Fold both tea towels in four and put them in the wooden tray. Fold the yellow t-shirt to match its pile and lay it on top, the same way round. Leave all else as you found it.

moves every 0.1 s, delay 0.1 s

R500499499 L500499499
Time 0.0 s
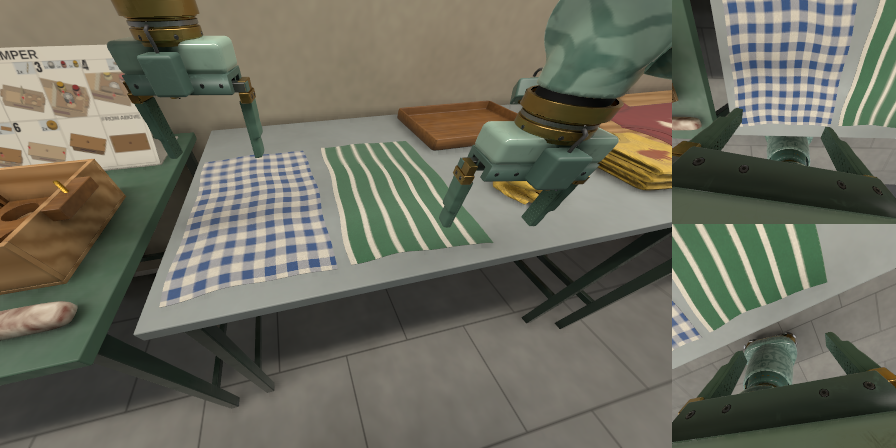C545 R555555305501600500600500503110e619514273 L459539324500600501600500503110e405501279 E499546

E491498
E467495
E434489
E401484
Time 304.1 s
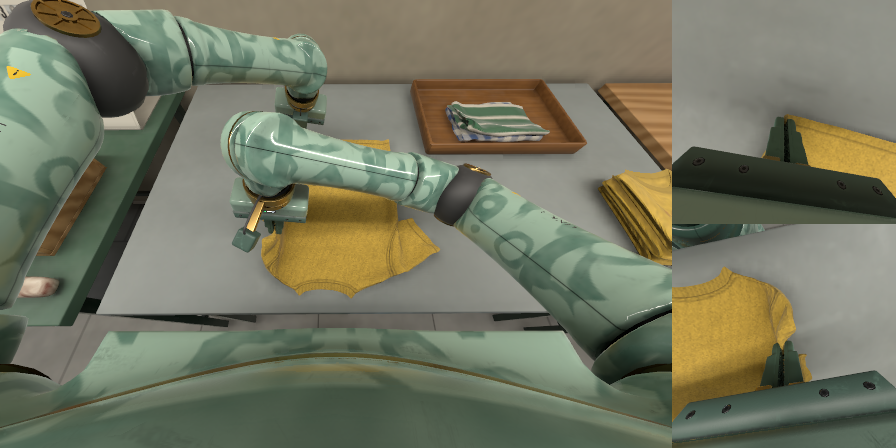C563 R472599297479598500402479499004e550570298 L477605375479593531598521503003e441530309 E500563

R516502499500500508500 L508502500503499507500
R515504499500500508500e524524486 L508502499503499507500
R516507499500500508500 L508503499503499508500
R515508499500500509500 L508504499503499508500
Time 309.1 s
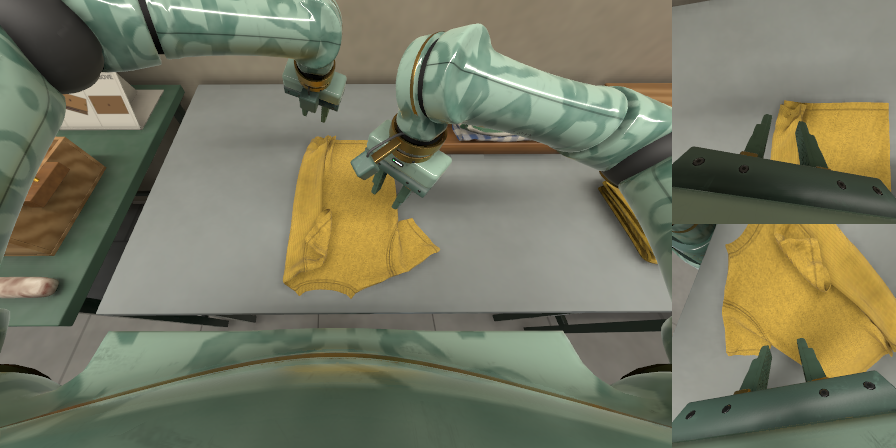C563 R526586308494600502427494568036e599548298 L488587369491591540595521475035e434522308 E500563

R524495514499516498500 L489494494498506500500
R525495515499517498500 L488495494498506500500
R526496515499517498503 L487496493497506499500
R527497516499516498500 L486497493497507499500
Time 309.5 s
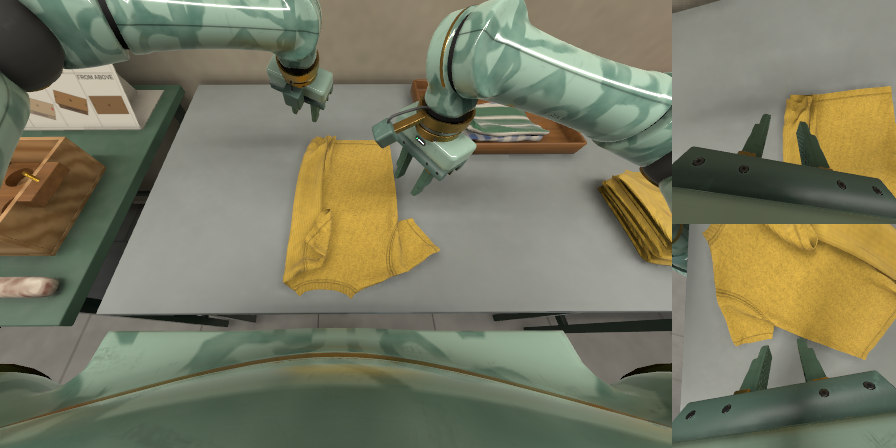C563 R537584315497600502446497584036e606544295 L483584366495593538592519465038e426521306 E500563

R526498516499516498500 L486497493498506500503
R521498512499513499500 L489498494499504500500
R514498508500508499500 L492499496499503500500
R507499504 L496500498499502500500
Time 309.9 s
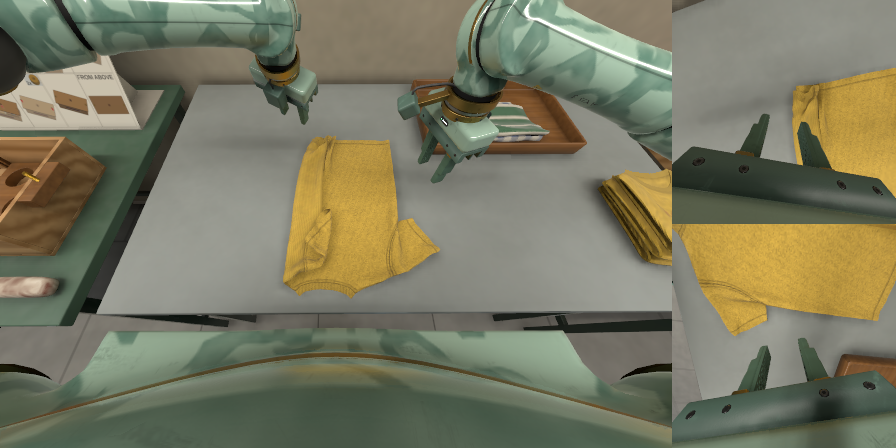C563 R548583322499600500469500595039e613540291 L477583363499594535588517456041e418521304 E500563

hold
R500500500500500500500
hold
hold
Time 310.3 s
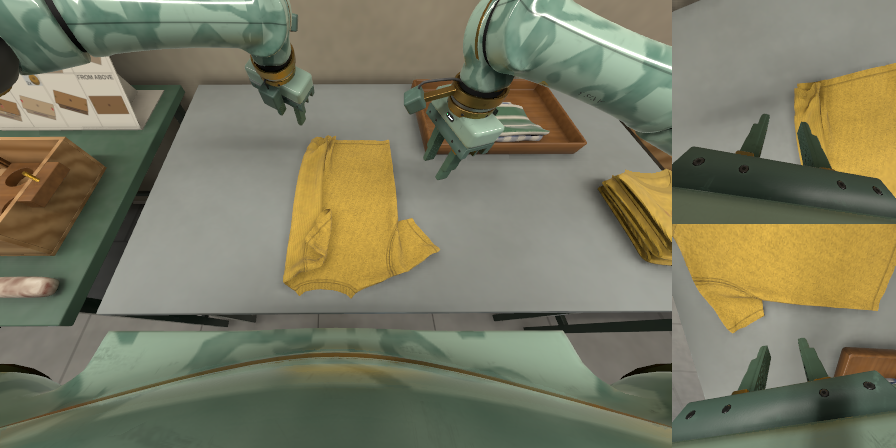C563 R549583323500600500470500595039e613540291 L477584363500594534588517455041e417521304 E500563

hold
B500496500
B500487500
B499478499
R503500499 B499476499
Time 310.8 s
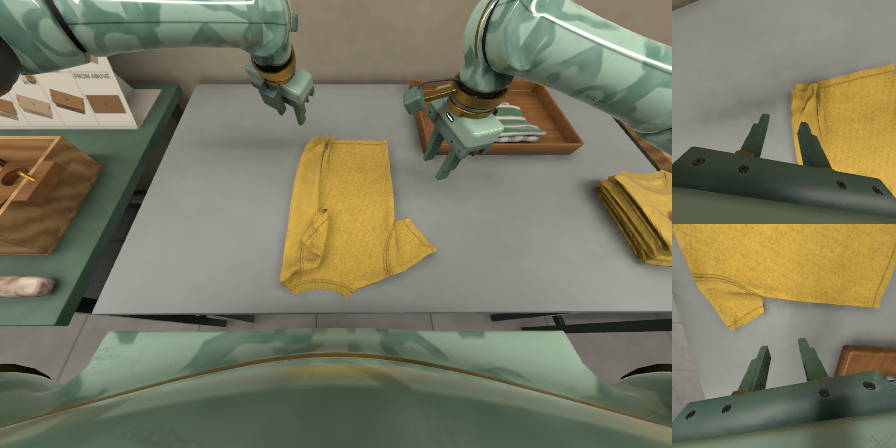C563 R549583323500600500470500595039e612540291 L477584363500594534588516455041e417521304 E500563

B500484499
hold
hold
hold
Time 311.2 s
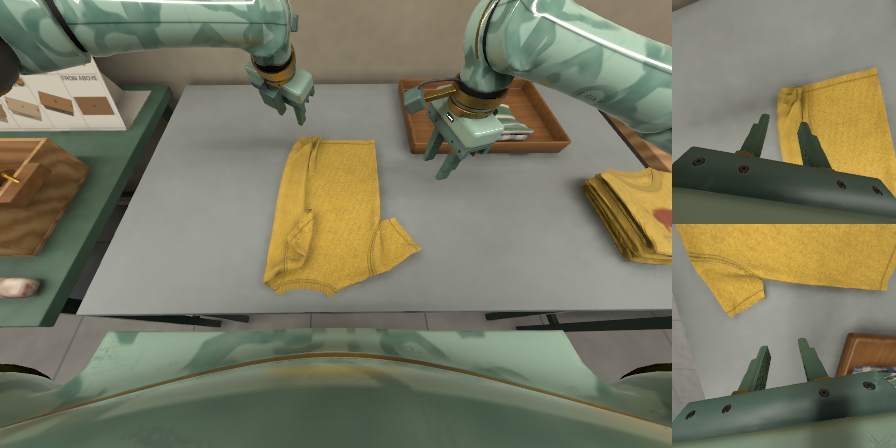C563 R549583323500600500470500595039e613540291 L477584363499594534588517455041e418521304 E500563

hold
hold
hold
hold
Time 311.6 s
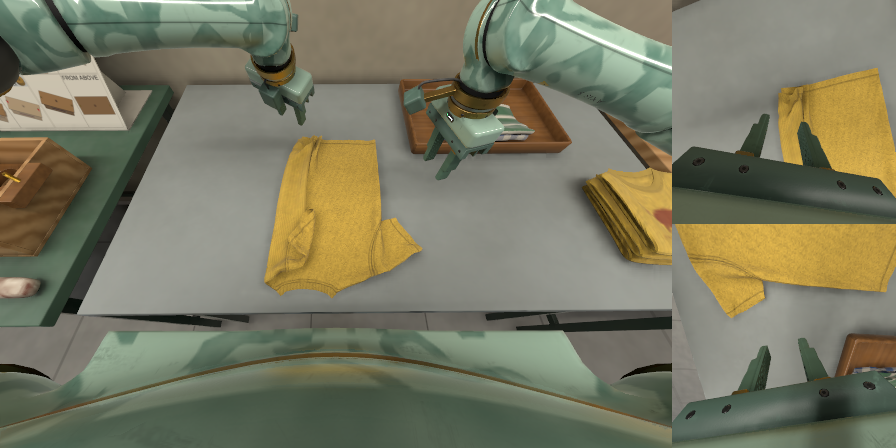C563 R549583323500600500470500595039e613540291 L477584363500594534588517455041e417521304 E500563

hold
R500500500 L500499498500501500500
R499501504501504500500 L499500492499504501500
R497502509501507501500 L498501485498508502500
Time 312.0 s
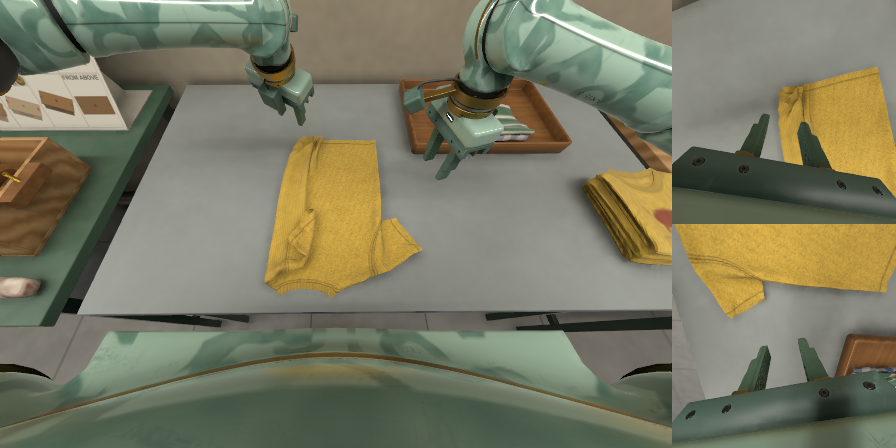C563 R549584324500600500473500596039e613540291 L476584362500594534586517453041e417521304 E500563

R496503514502511501500 L498501478498512503500
R496504518502514501500 L498502472497515503500
R495505519502515501500 L498502470496516503500
R495505518503515501500 L499502470496516504500
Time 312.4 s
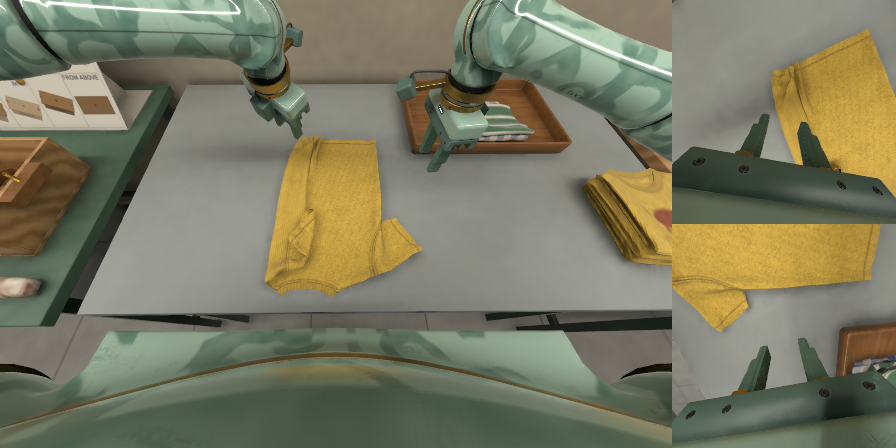C563 R547586332499600503492497600039e609541293 L476585351502596529574518435041e411521302 E500563

R495505518503515501500 L500502471496517504500
R495504518503514501500 L500503471496517504500
R495504518503514501500 L500503472496516503500
R495505517503515501500 L502503474496516503503
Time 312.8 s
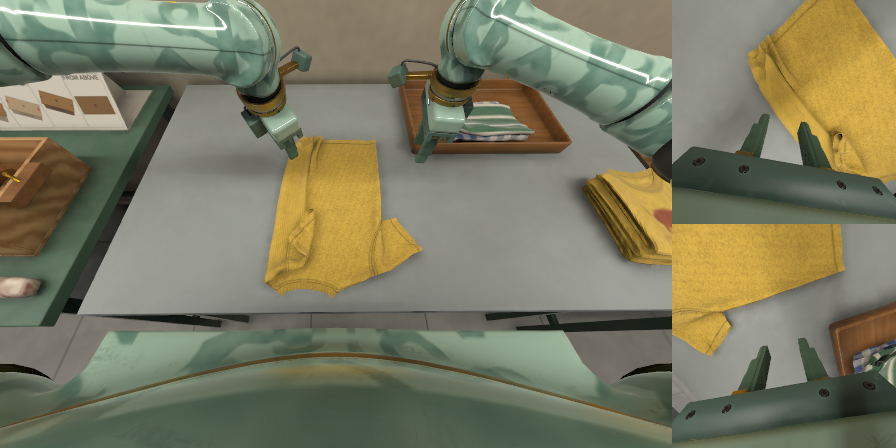C563 R545588340498600507514494599039e605542296 L476586338503597524553518417041e407521300 E500563

R496505516503515501500 L502503475496517504500
R495505515502515501500 L503503476496517504500
R495505515502515501500 L503503477497516504500
R495504515503515501500 L503503479497516504500
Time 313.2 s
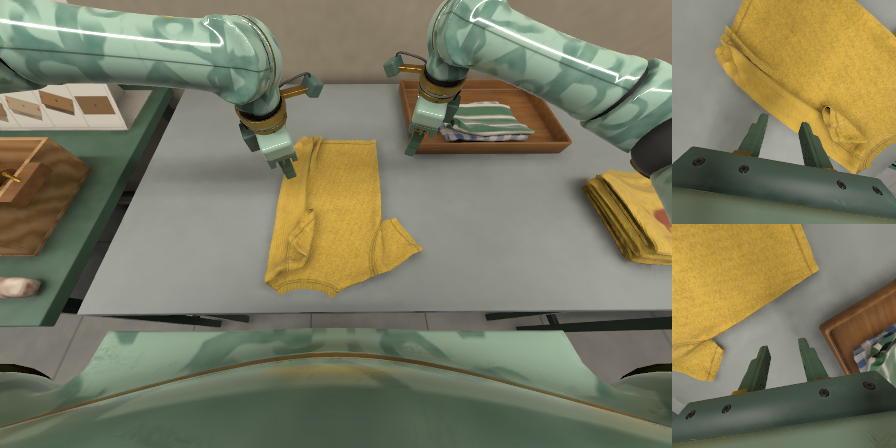C563 R542590347499600510537491593039e601543299 L477588328503598518530516406044e407522300 E500563

R496504514503515501500 L504503481496517503500
R495504513503515501500 L506502483496516503500
R495505512503514501500 L506503484496516504500
R495505511503513502500 L506503486497517503500
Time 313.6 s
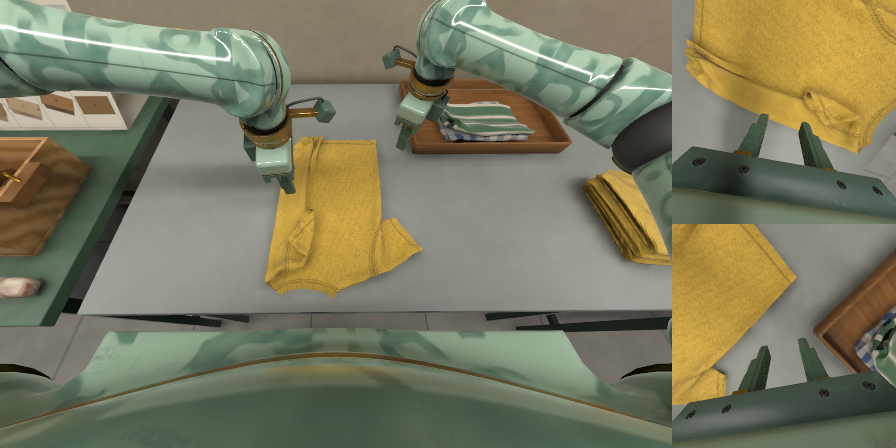C563 R541592353500599513555489583039e598543300 L479589321501599512508512401044e408522300 E500563

R495505510502512502500 L507503488498517502500
R494505510501511502500 L508503489499517501500
R494505510501510502500 L509503490499517501500
R495505510501510502500 L510503490499517501500
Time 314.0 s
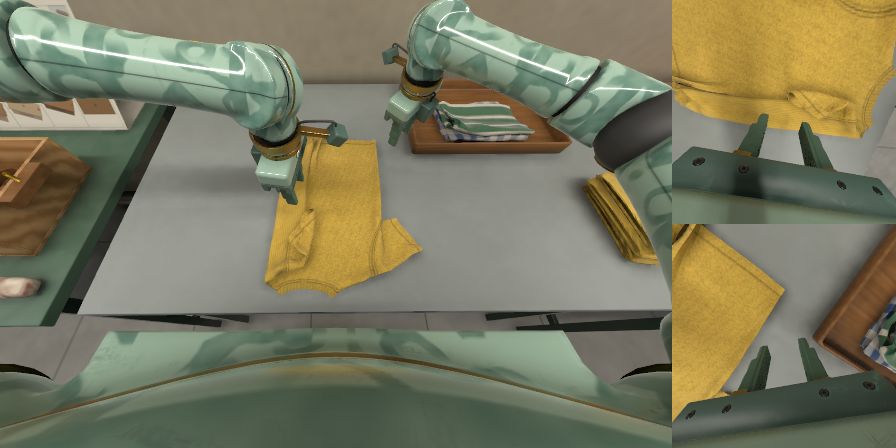C563 R538595358499599515571490570039e593544302 L483591316501600509478509403044e411525302 E500563

R495505510501510502500 L511504489499517501500
R495505509501510501500 L511504490499517500500
R494505509501510501500 L512503490499517500500
R495504509502510502500 L513503490499517501500
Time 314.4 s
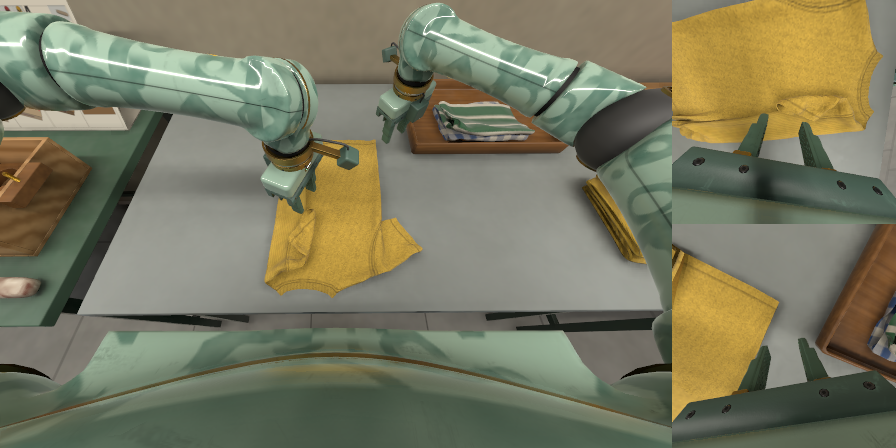C563 R535598363500599516581491558039e588545304 L488593311502600507453507412044e415527304 E500563

R495504509502509502500 L514504490500517501500
R495505509501509502500 L514504490500517500500
R494505508501510502500 L514504490499517500500
R494505508501510502500 L515503491499517501500
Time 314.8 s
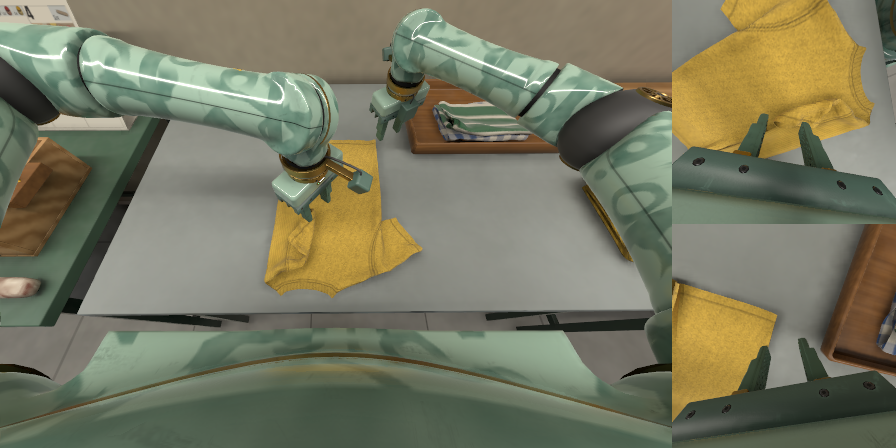C563 R533600366499598518588492547039e585546305 L493594308502600506434506425044e420530306 E500563

R495504508501510502500 L517503491499518501500
R496504507501510502500 L517504491499517500500
R494505507502510502500 L518504491499517500500
R494505507502510502500 L518504492499517501500
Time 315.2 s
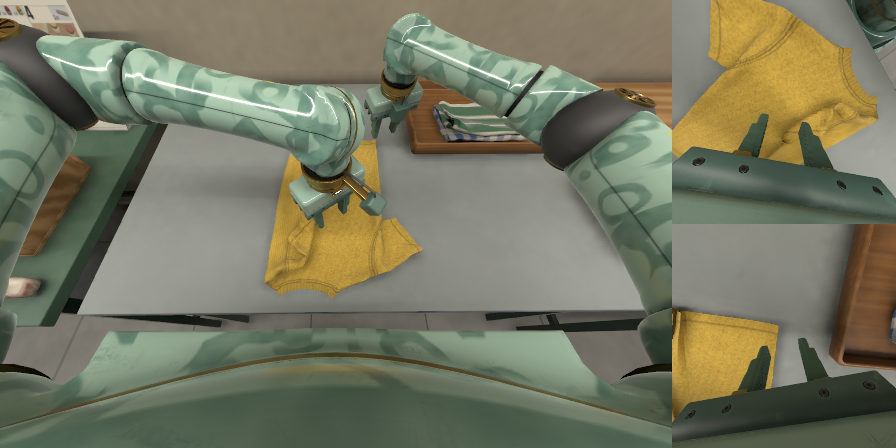C563 R531602370499598519594495533039e581547306 L501596304502600504416504445044e427533307 E500563

R495505506501510502500 L519505492499517501500
R495505505501509502500 L519504492500517500500
R495505505501509501500 L519504492500517500500
R495505504501510501500 L520504493499517500500
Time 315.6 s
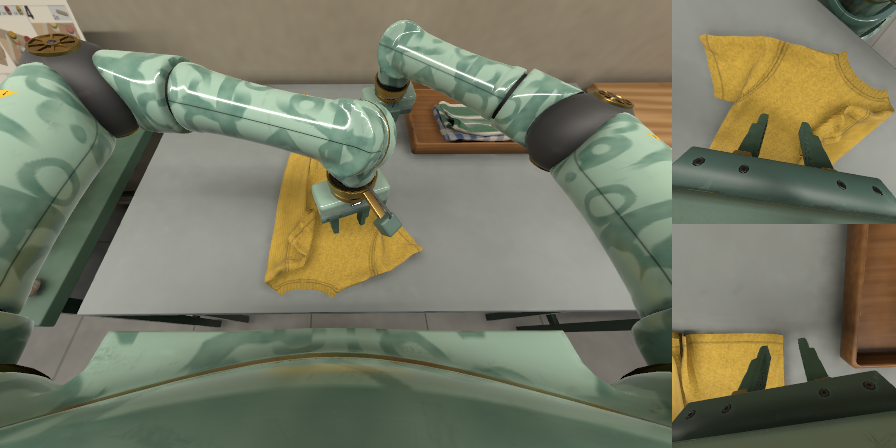C563 R529605373499598520598497518039e577548306 L509598301501600502405502469044e436536308 E500563

R495505504501510502500 L521504494499517500500
R495505504501509502500 L521505494500516500500
R496503503501507501500 L516503495500513500500
R497501501501505501500 L510502497500508500500
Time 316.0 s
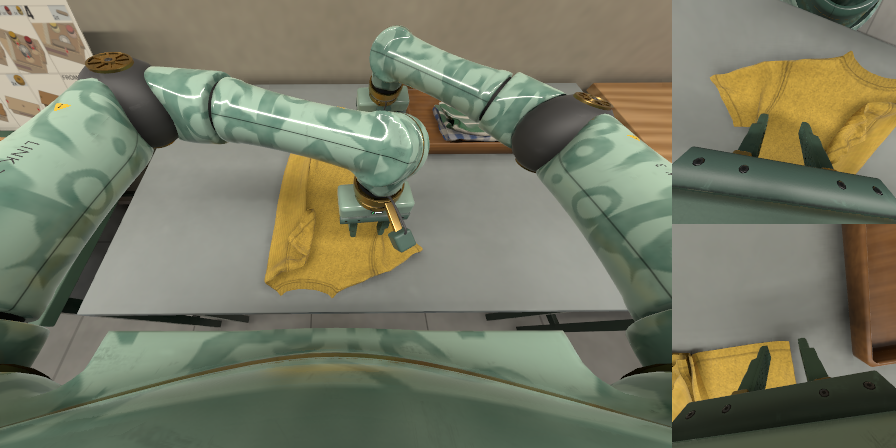C563 R526607375500598521600499503039e572549307 L519600298500600500400500496044e447540308 E500563

R498500500 L505501499500504500500
hold
hold
hold
hold
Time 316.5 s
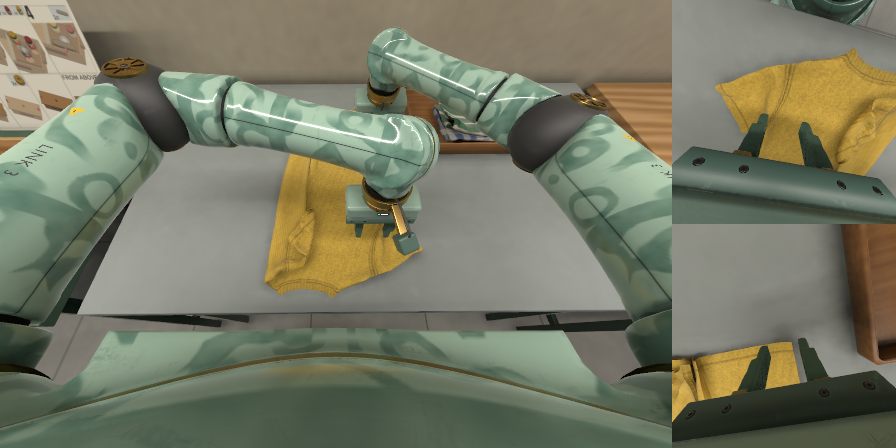C563 R526608375500598522600500501039e572549307 L520601298500600500400500500044e448541308 E500563

Re501486503
R500499500e501476504
Re499475504
Re497476503
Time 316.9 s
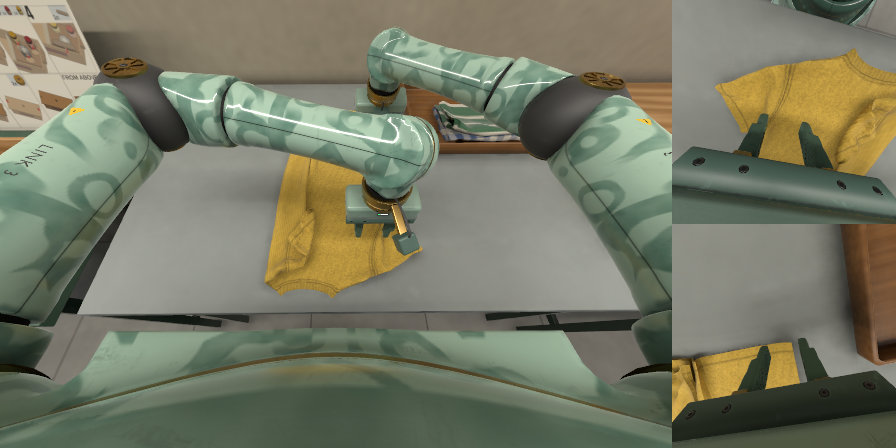C563 R526608375500598522600500501039e572544308 L520601298500600500400500499044e448541308 E500563

R500498500e496476502
Re494477501
Re492478500 L500499499
R499498500e490479499
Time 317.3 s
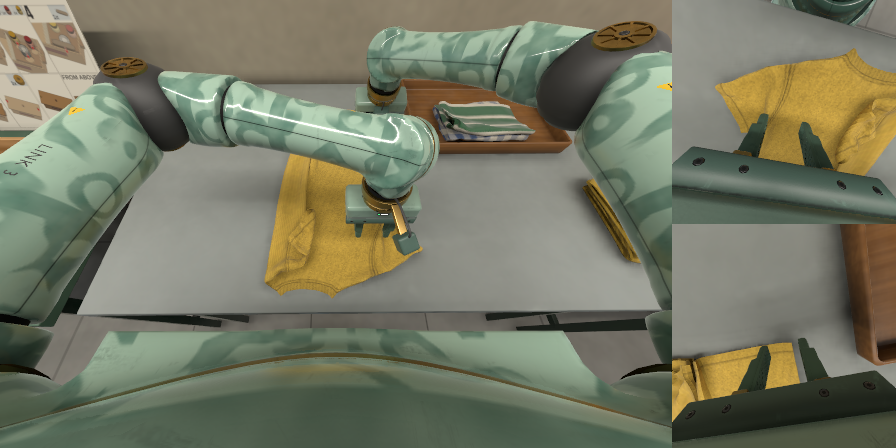C563 R526608375500598521600500501039e569531309 L520601298500600500400500499044e448541308 E500563

Re488480499
R499498500501500500500e488481499
Re488483499
hold
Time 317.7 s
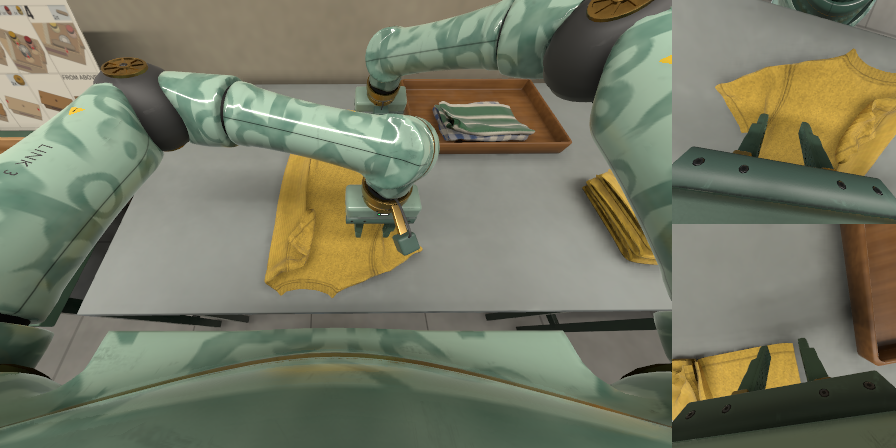C563 R526608375500597522600500501039e563523309 L520601298500600500400500499044e448541308 E500563

hold
hold
hold
hold
L506502499500496500500
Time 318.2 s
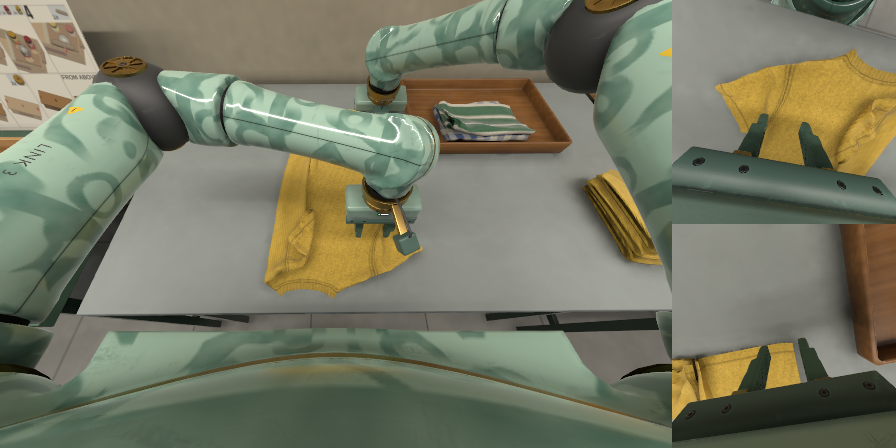C563 R526607375500598522600500501039e563523309 L520601298500600500400500499044e448541308 E500563

L513504499500492500500
R501500499 L519506499500488500500
R501501499e504504500 L522507498500485500497
R500501500e505507500 L524508498500484500500
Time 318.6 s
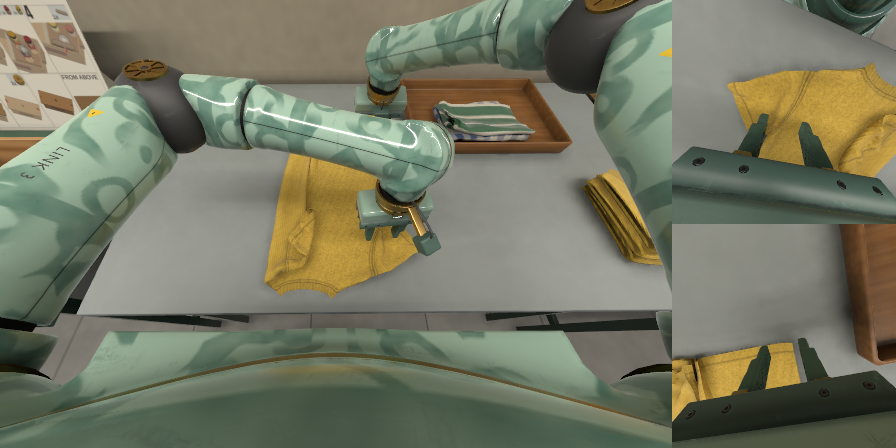C563 R526608375500598522600500501039e563523309 L526603297500600500401500485042e454541307 E500563

R500501500e504506500 L525508499500483500500
Re504505500 L525508499500483500500
L523507498501485500500
R500500499 L518505498501488500500
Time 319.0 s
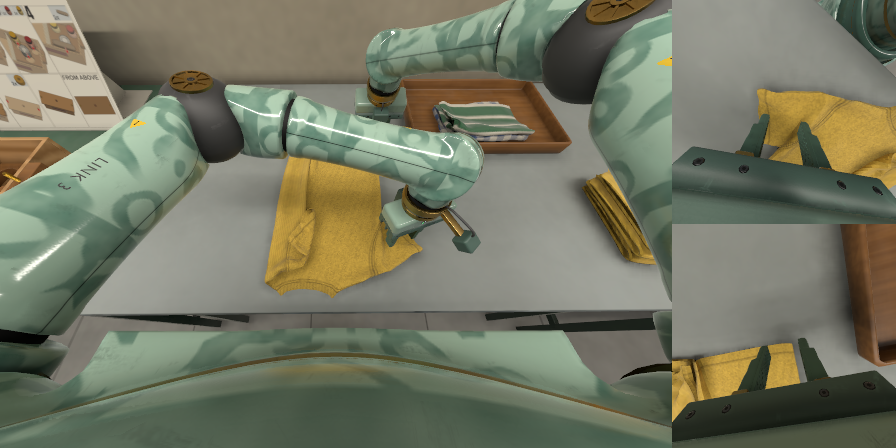C563 R526609375500598522600500501039e565526309 L538607297499600500409499458041e467542304 E500563

L512504499500492499500
R500500500e503504500 L505502500500496499500
hold
hold
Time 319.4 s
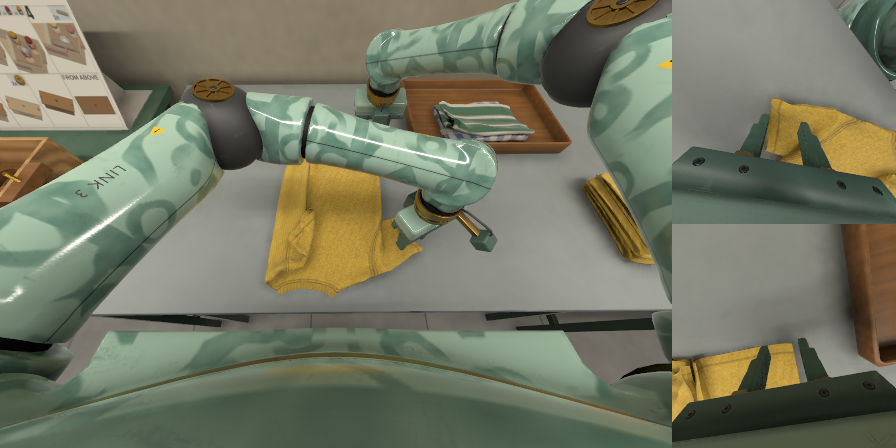C563 R526609375500598522600500501039e566527309 L542608297500600500413500451041e470543303 E500563

L500499499
R499500499500500500497 L500500499
R499504498 L499503499
R500508497 L498507499
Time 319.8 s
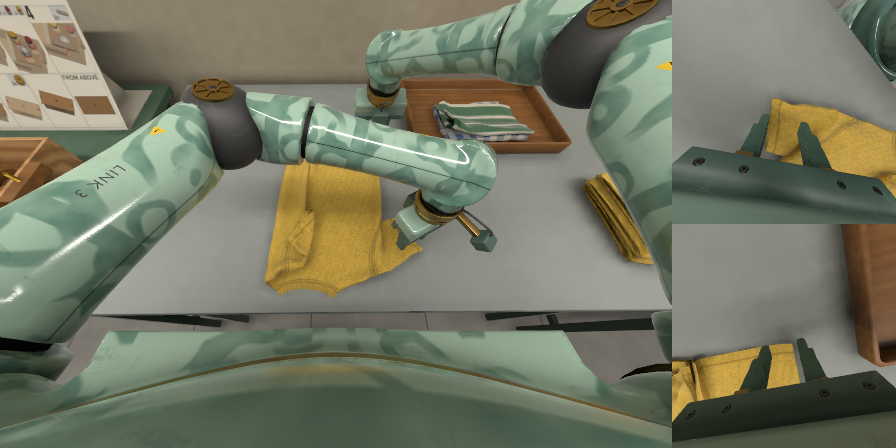C563 R526609375500598522600500501036e566527309 L541609297500600500413500451041e470543303 E500563

R500511495e505511501 L498512498
R500513495e507515500 L498514498
R500512496 L498512498
R500507497 L498507499
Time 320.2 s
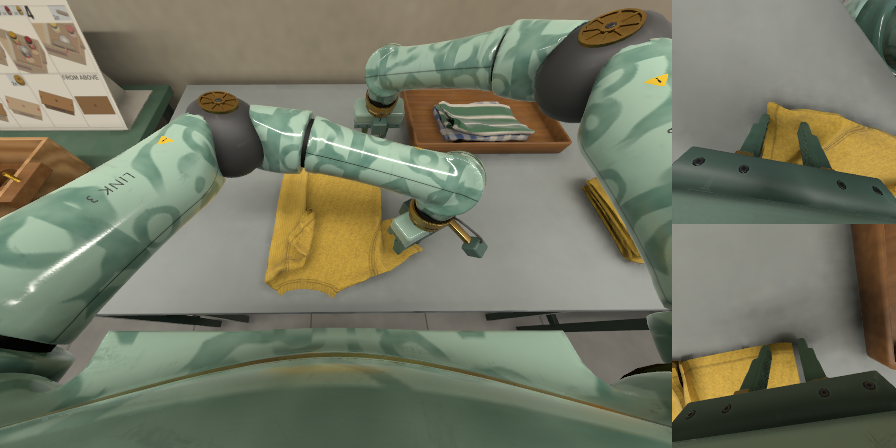C563 R526614373500598522600500501036e567531309 L541614296500600500413500451041e470546302 E500563

R500503498 L499503499
hold
hold
R500502499499500500494 L499502499500500500494
R499502499499500500489 L498502499500500500490
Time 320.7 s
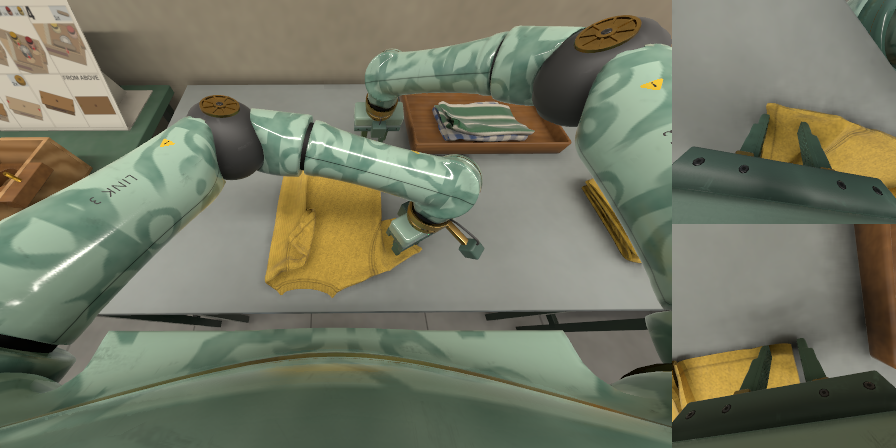C563 R526615373500597522600500501037e568532309 L541615297500600500413501451041e469547303 E500563

R499501499
R499501499500500499495 L498502500500500501492
R498501500 L498502499
R498501500500500500495 L498502499500500500495
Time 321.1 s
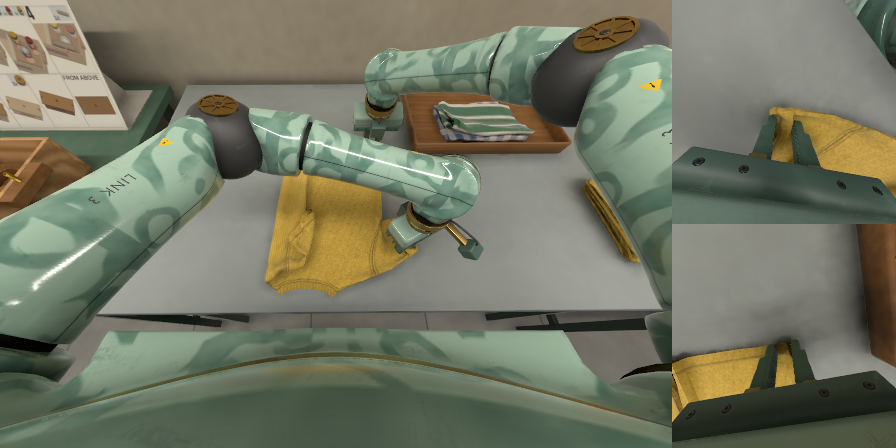C563 R525615373500598522600500500020e567533309 L540615296500600501413500451023e469547303 E500563

R498501499
R498501499500500500495 L498502499499500500494
R498501500
R498501500500500500497 L498502499500500500496
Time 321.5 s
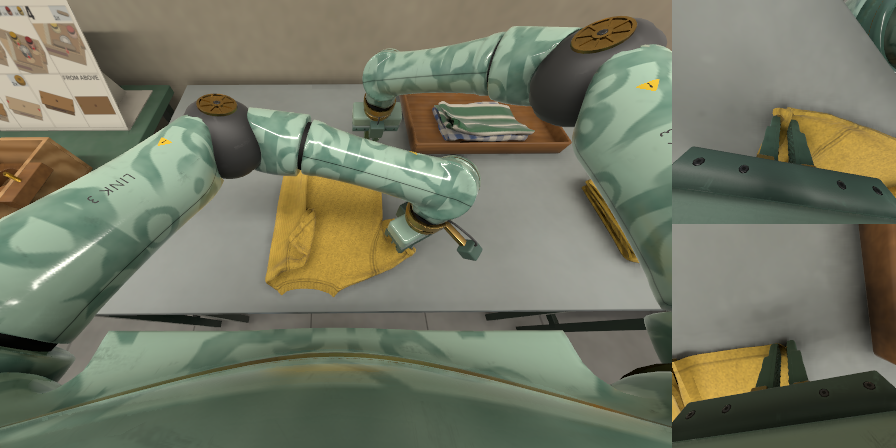C563 R524615373500598522600500500010e567533309 L540615296501600500413501452012e468547303 E500563

hold
R498501500500500500495 L498502499500500501495
hold
R498501500 L499502499
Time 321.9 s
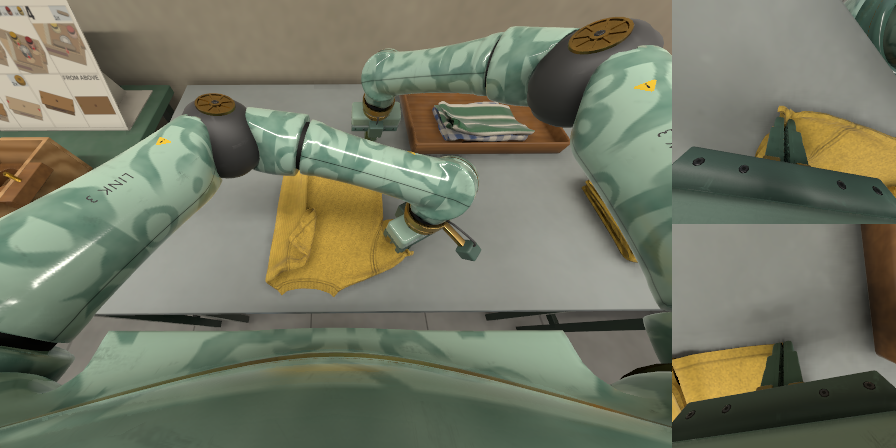C563 R524615373500598522600500500003e566533310 L539615296500600501412500452003e468547303 E500563

hold
hold
L499502499
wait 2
R499497499500500499500 L498496499500501500500
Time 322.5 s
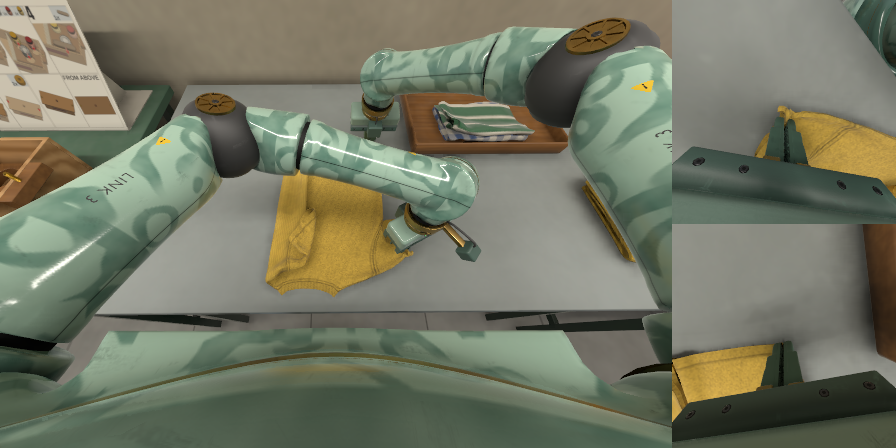C563 R523615373500598522600500500003e566533310 L539615296500600501412500452003e468547303 E500563

R499494499501500499500 L496489499500502499500
R498490500502500498500 L495482499500504499500
R497488499502500498500 L493479499500505499500
R497488499502500498500 L491479500500505498500
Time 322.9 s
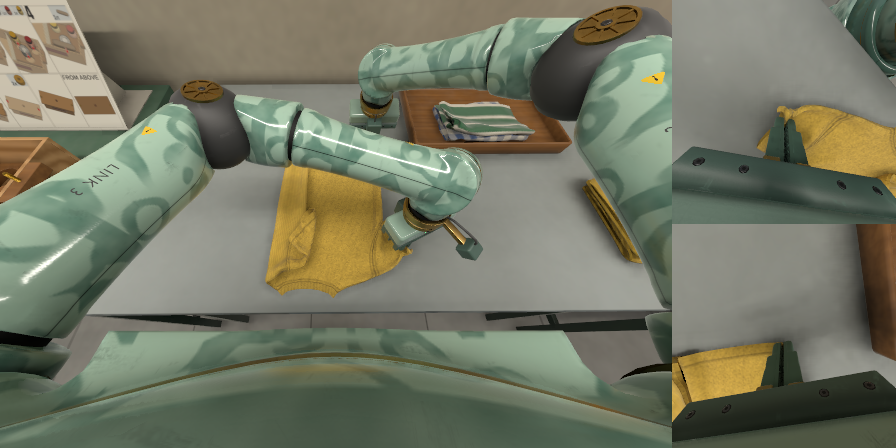C563 R523612373502597524600498500003e566531309 L537609295501600501410502456003e466544304 E500563

R496490499502500498500 L491481499499506498500
R495493499502500498500 L489483500500508498500e485495505
R495493500502500497500 L487483499501509498500e482497505
R494494500502500497500 L484484499501510497500e479496505
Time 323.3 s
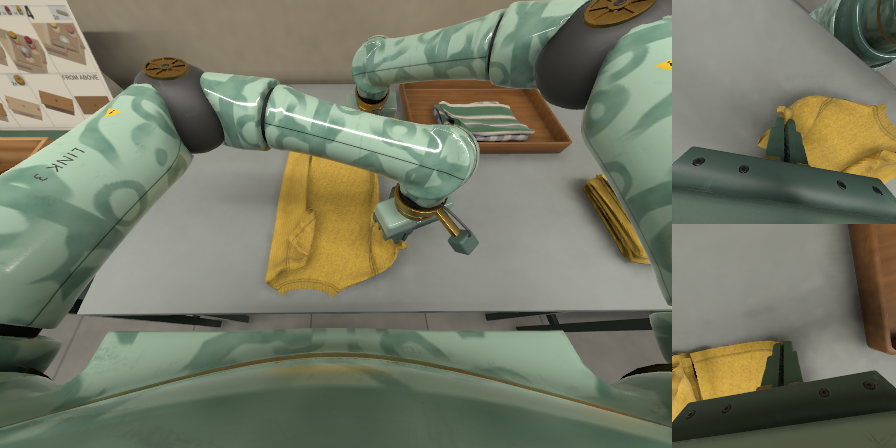C563 R521608372505596527600495500003e565527309 L533601295505600501406505465003e460540306 E500563

R492495500503501497500 L482485500501511497500
R491495499503501497500e492500500 L481486500501511497500
R491495499502500497500e493501499 L480487500501511497500
R491497500502500497500e490501499 L479489500501510497500
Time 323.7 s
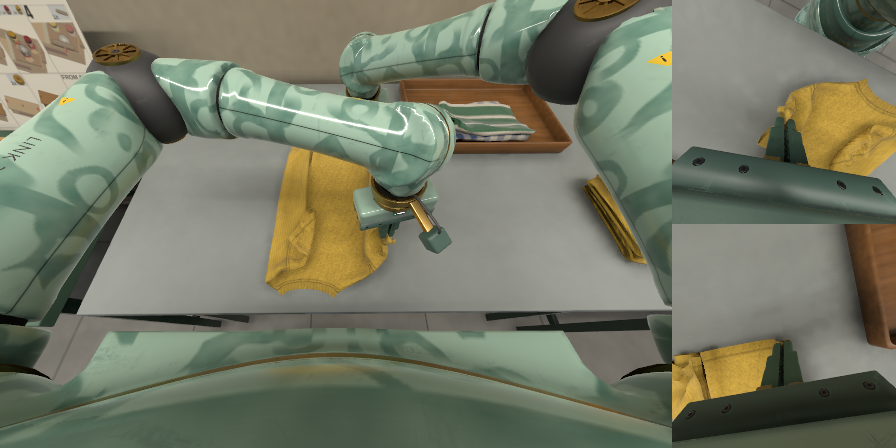C563 R517606372510595531599490499003e560526309 L524594295511599501402511483003e447538308 E500563

R491497500503501497500e489500499 L478491499500510497500
R491498499503500497500 L478493499500511497500
R492498500503500497500 L479496500501511497500
R493499500503501497500 L480500500502509496500
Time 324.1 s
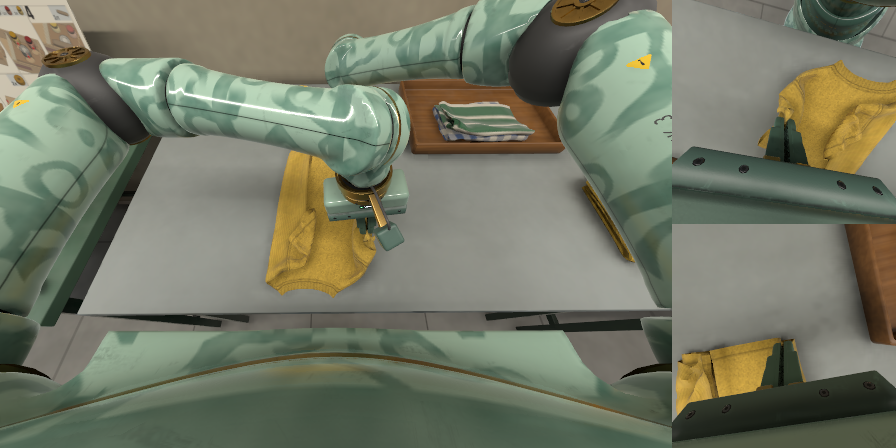C563 R514605372514593534599486498003e557526309 L515591295515599500401515497003e437539308 E500563

R493500500502501496500 L480502500502508496500
R492500499502500496500 L479504499502509496500
R492501499503500496500 L479506499502509495500
R493502499503500496500e490508499 L479507500502509495500
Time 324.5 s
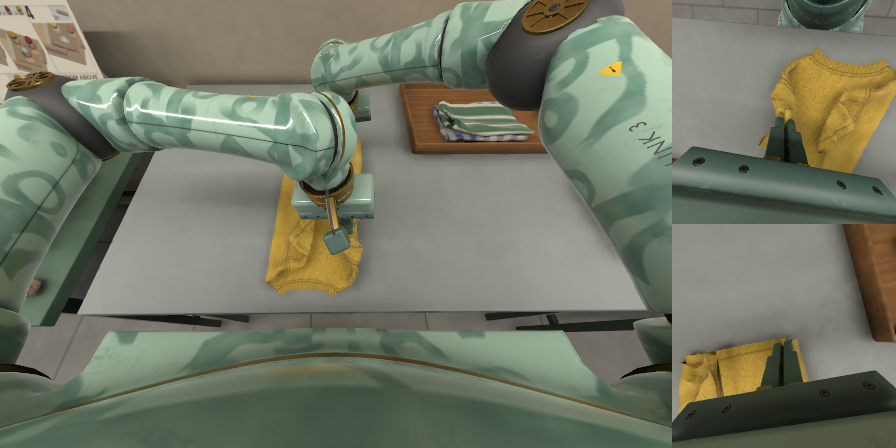C563 R510606372520590538598480497003e550527308 L505593296522597501403522513003e421545305 E500563

R494503499503501496500e491510499 L479508500502509495500
R493503500503501496500e489510498 L480509500502508495500
R493503500503500496500e489510498 L481510500502508495500
R494503499503500496500e490509498 L482510500502508495500
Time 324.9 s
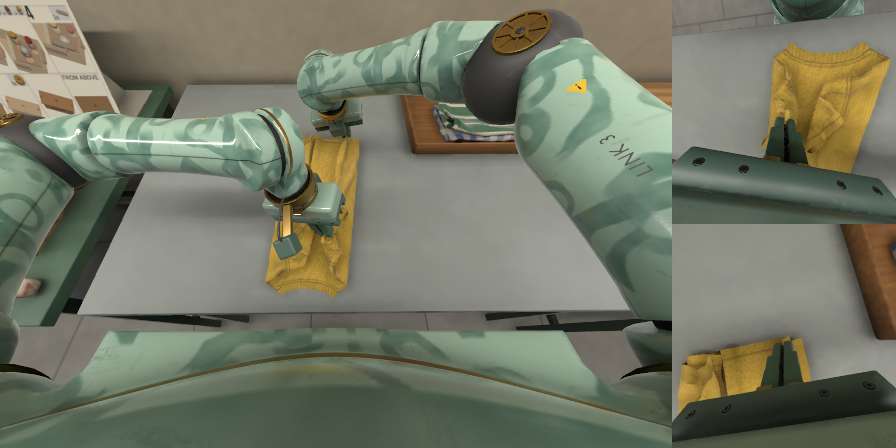C563 R507607372525588541597475495003e547531308 L497596296529596501407528524003e411551300 E500563

R495504499502501496500e490511497 L483511500502507495500
R495504500502501497500e490511497 L484513500502505496500
R495504500502500497500e490510497 L484514501502504496500
R495505499502500496500e489511496 L485515500502505496500
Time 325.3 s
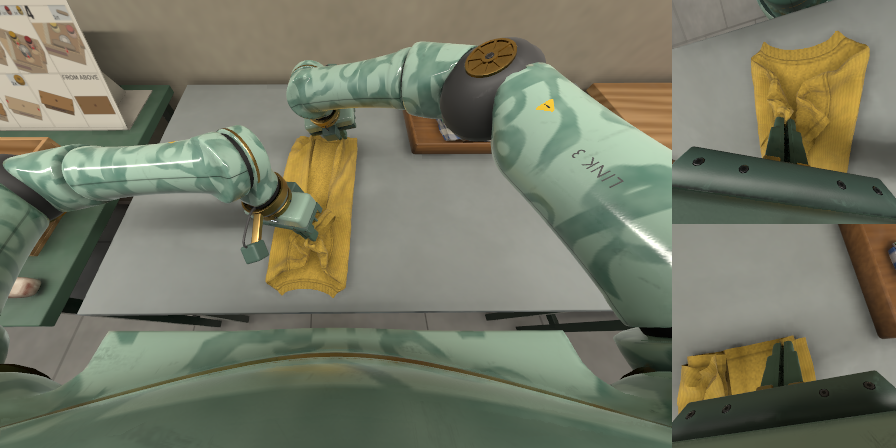C563 R505609373530585544595470493003e541536306 L488603296536593500412534534003e397559288 E500563

R495506499502501496500e488512495 L487516499502505496500
R497504500e492510497 L490513500502503496500
R498502499501500498500e497507498 L494508500501502498500
R500501499e499504499 L497503499501501499500
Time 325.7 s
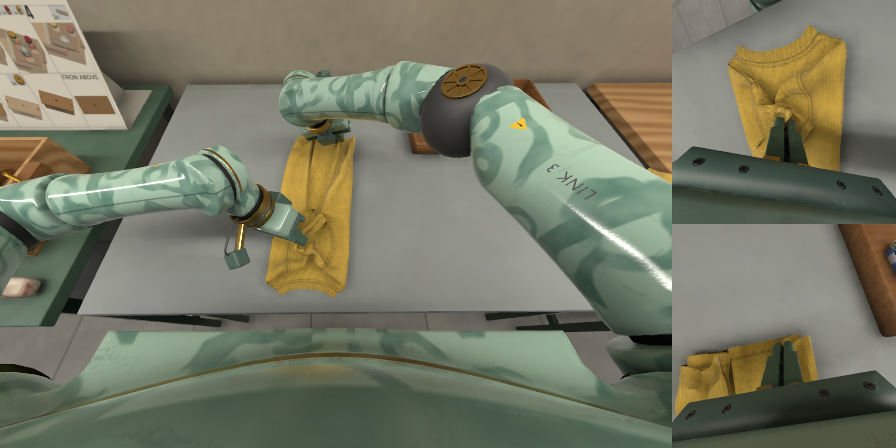C563 R503611372534583545594466492003e538540305 L484608296541591500416537540003e391563281 E500563

L499501500
hold
hold
hold
R498500500500500501500
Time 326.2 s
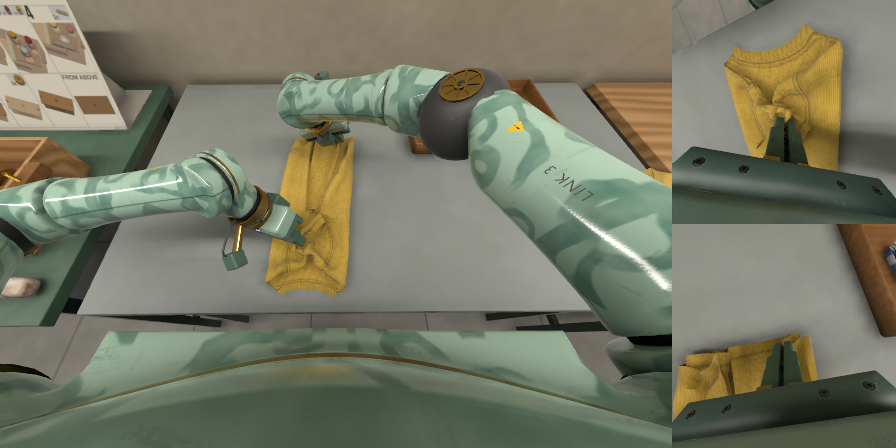C563 R503611372534582546594466492003e537541305 L483608296541591501416537540003e390563280 E500563

R496500500501500501500 L500501500
R496500500501499501500
R497500500501499501500 L500501500
hold
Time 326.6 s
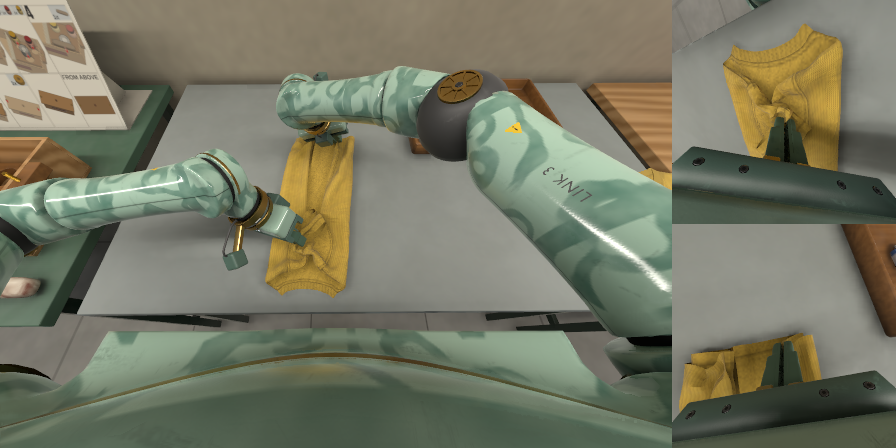C563 R502612373532582547594468493003e537541305 L483609296541591501416537540003e390563280 E500563

L501500499
hold
hold
R499498499501500500510 L500499500500500500510
R499497499501500500519 L499499500500500500521
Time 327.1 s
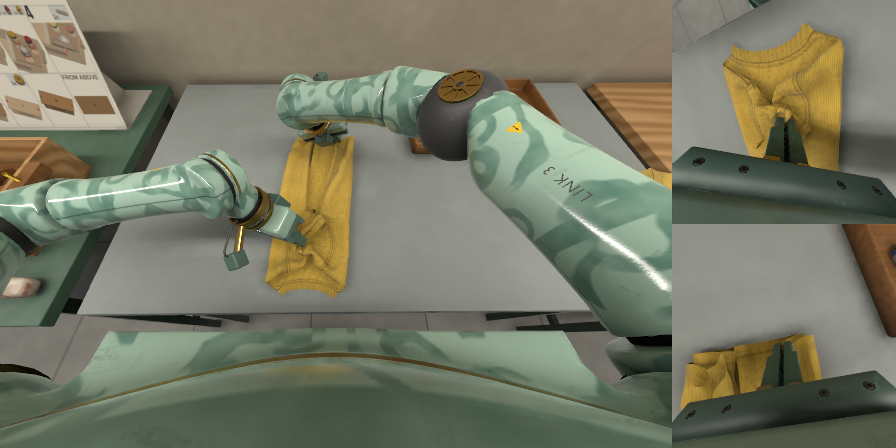C563 R501612373532582547594468492006e537541305 L483609296541591501416537540012e390563280 E500563

R500497500
R500497500 L500498499
hold
hold
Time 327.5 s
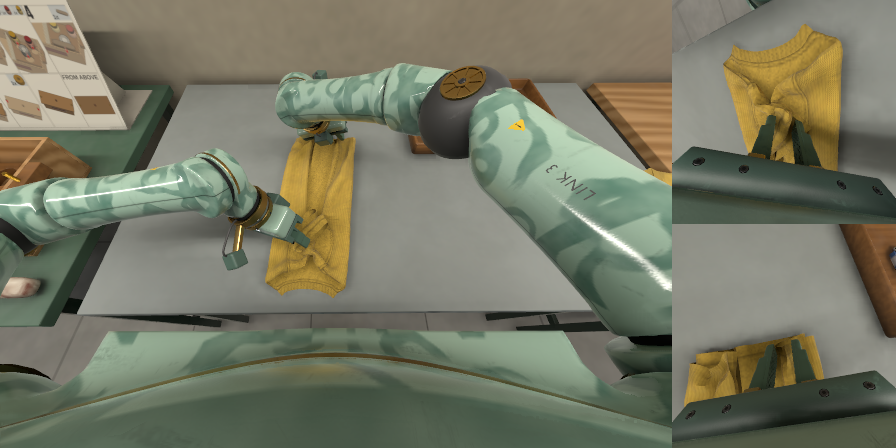C563 R501611373532582547594468492022e537540305 L483609296541591501416537540024e390563280 E500563

hold
R497490499500499503504 L495490500500500504503
R495480498499498506507 L490480500499498508506
R496477498498496506500 L487478501498494509500
R498479497498493504500 L485480503498490509500
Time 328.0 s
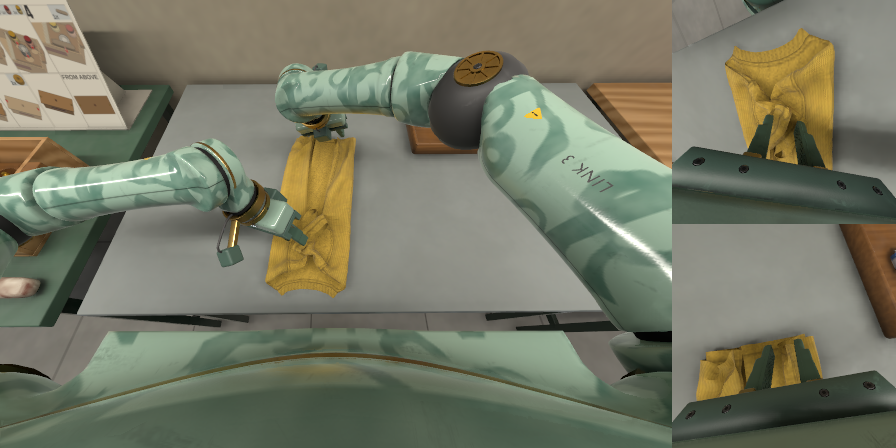C563 R500605372526584547596473495029e542535307 L480603297534594501413531538030e390556284 E500563

R500482496497490502500 L485483506498487507500
R504485496496488501503 L486486509498485504500
R507487495496488500500 L487488513499483503500
R509489495496488499500 L487490516499483504503
